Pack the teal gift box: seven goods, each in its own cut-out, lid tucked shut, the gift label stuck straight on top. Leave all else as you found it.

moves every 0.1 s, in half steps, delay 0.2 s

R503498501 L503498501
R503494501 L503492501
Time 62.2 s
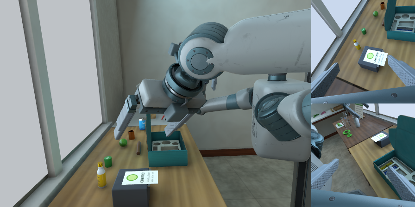C511 R554535482472552419422537551128e579572580 L490542364457568559587516546128e597499289

R503484501e500486500 L503482501e498484501
R503468501e500472500 L503466501e498468501
R503450501e500454500 L503450501e498454501
R504438500e497442499 L504438500e498446501
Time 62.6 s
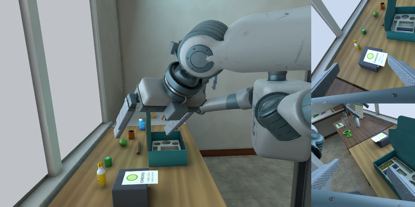C511 R554534482472552419422537551128e579572580 L490540364457568559587516546128e597498289

R504432500e496436500 L503432501e498442501
R503436501e497440499 L503434501e496442501
R503442501e500444500 L503440501e496444500
R503444501e500446500 L503442501e497444499
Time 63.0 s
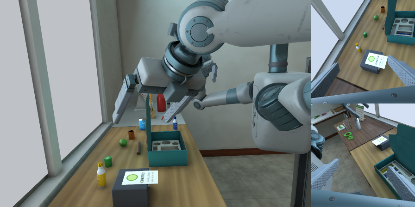C511 R554524482472552419422537551128e579563580 L490531364457568559587516546128e597490289

R503444501e502448499 L503444501e497444499
R503442501e502446499 L504442500e498442501
R503442501e502446499 L504442500e498442501
R504444500e502448499 L504444500e498442501
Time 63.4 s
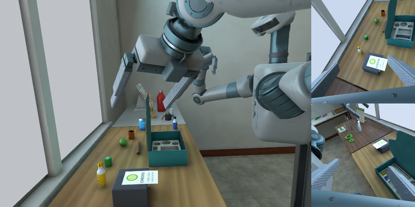C511 R554514482472552419422537551128e578551580 L490521364457568559587516546128e597479289

R504454500e506456500 L503452503e497446499
R503468501e506472500 L503466503e497460499
R503484501e504488499 L503482501
L503492501
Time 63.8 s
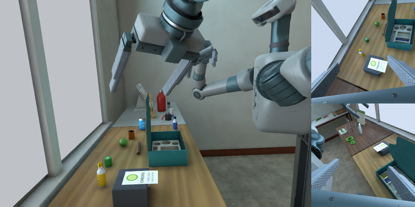C511 R554506482472552419422537551128e579545580 L490513364457568559587516546128e597472289

hold
hold
hold
B499497505
B498491518
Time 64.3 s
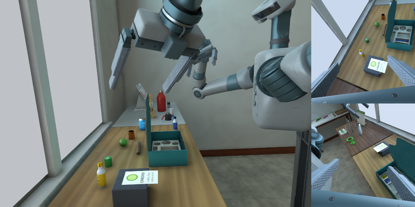C511 R554506482472552419422537551128e579543580 L490512364457568559588516546128e597469289

B496482534
B495474549
B494468560
B494465566
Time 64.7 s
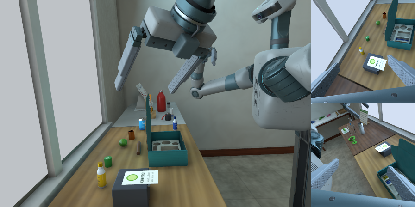C511 R554505481476552418420537546128e574543581 L496513359454568557585515550128e607469290

B494465567
B494467563
B495472554
B496479541
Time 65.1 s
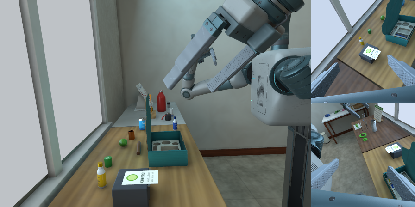C511 R555505478492552415412537530128e555543579 L521512348444568547574516566128e643469301

B497487526
hold
hold
hold
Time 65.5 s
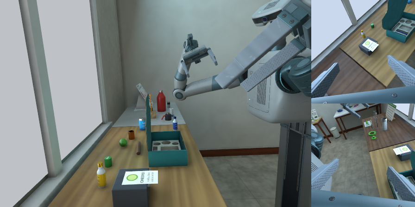C511 R555505476503552414409537519128e542543576 L538512342438568539565516575128e665469311

hold
hold
R505498507
hold
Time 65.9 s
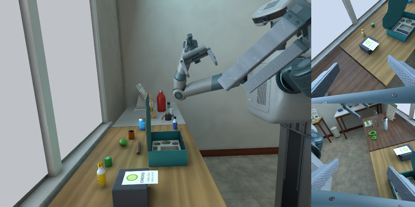C511 R555505475504552415409537519128e542543576 L538512341438568539565515575128e665469311

hold
hold
hold
L503500501
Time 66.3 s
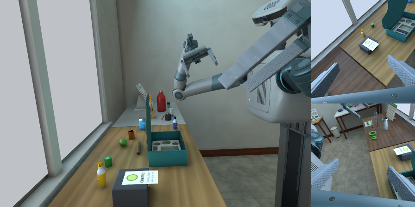C511 R555505476504552414409537518128e542543576 L539512342438568539565516575128e666469311

L500504500
L496512500501498497500e487514488
L490522497502496495500e478520482
L485532495504496494500e472530476
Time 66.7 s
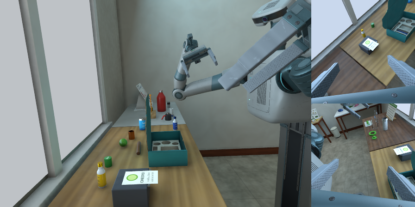C511 R555505476504552414409537518128e542543576 L538513342438568539565516575128e665469311

L480542493504496492500e463538471
L474550493505494492500e458546467
L470558494505494490500e451550465
L464566496505492490500e444558463
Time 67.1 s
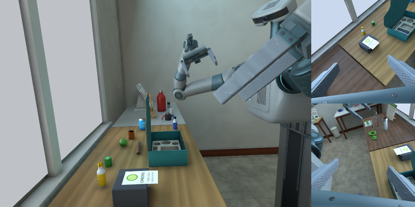C511 R555505476504552414409537519128e542543576 L535518340440569539563512576128e662474308

L457574499505492490500e437566462
L449580502504490488500e430570462
L445586506504490488500e418576464
L438588512502488489500e409582468
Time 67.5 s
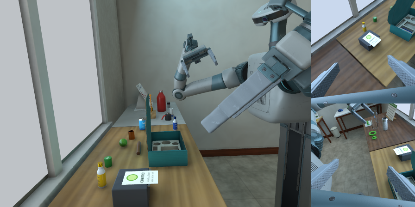C511 R555505476504552415409537519128e542543576 L529530339442572539561505579128e654483302

L433592521502488489500e404584472
L428592529502488489500e393588478
L422592536500488489500e389586484
L416590544501488491500e383588490
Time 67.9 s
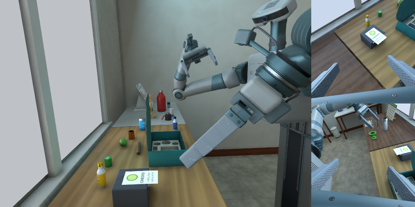C511 R555505476504552415409537519128e542543576 L519545341445575538556499583128e641495296

L413588554499486492500
L412582563498486494500
L409576570499486496500e375580515
L409570577497486499500e375578526
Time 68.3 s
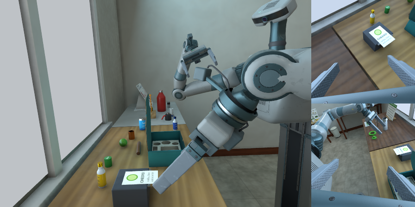C511 R555505476504552415409537519128e542543576 L505560348447578534550496586128e622509294

L408560586499486503500e374572534
L411552593498488505500e380564539
L413544599498488507500e381560547
L416534602499488509500e385554552
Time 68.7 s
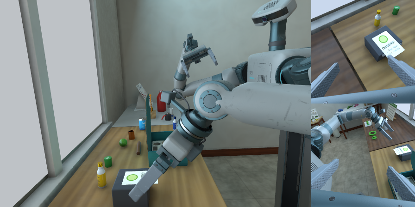C511 R555505476504552415409537519128e542543576 L490571360446579530543496590128e603522297

L422526604499488509500e389552557
L427518602500490511500e398544558
L434512602500492511500e405538559
L439504600500492513500e413532558
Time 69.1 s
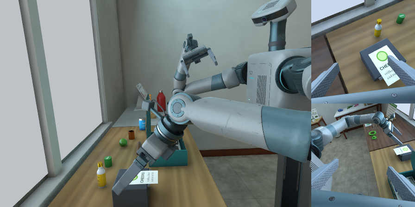C511 R555505476504552415409537519128e542543576 L476578376441577526537498593128e584531305

L448498594502492512500e421528557
L454496588502494512500e430524554
L461492579502496512500e442522550
L468492570502496512500e450516544
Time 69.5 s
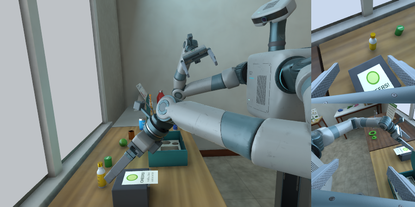C511 R555505476504552415409537519128e542542576 L465579393435572523533500594128e567537316

L476492560504496509500e457512540
L482492548503498507500
L487494535502498506500
L493494522
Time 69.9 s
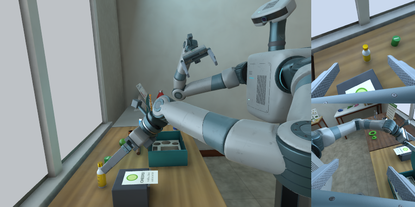C511 R555505476504552414409537518128e542542576 L460578403431568523531500595128e561539321

hold
hold
hold
hold
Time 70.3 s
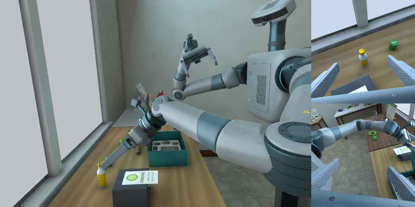C511 R555505476504552414409537518128e542542576 L458578406429567523530500595128e558540324

hold
hold
L504496500
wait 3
R494506513504504500494 L500514500500500500494
R482514526510510498500 L498532501
R464526548518520497494 L494548500500500500494
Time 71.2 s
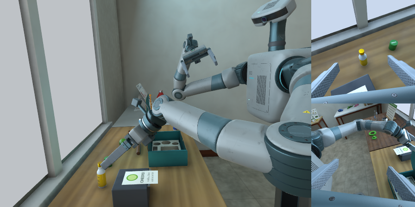C511 R555505476504552414409537518128e542542576 L459577406429567523530500595128e558540324

R448536566525530497500 L492554501
R432544585529540498494 L488550502500500500494
R420550600532546499500 L487542505
R411550610530548501494 L481534507501500502494e489514517
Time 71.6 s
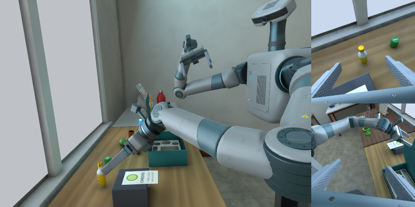C511 R550509482497558419411536530118e545540582 L457584406429567523530500595116e559544325

R411550615529548502500e575472587 L479528508
R411552617525544504494e584480586 L478526508500500500494
R416554617521540505500e584496575 L478524508
R425558618517534506494e583516563 L476522509500500500494
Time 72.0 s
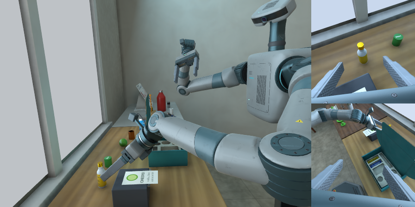C511 R536517498478571433423529556106e555537594 L455590407429567523531500595104e558546327

R432564620517532506500e582526555 L476522509
R442570618516536509494 L475524507500500500494
R452572616517542511500 L476522509
R462570610518550515494 L475522507498500501494
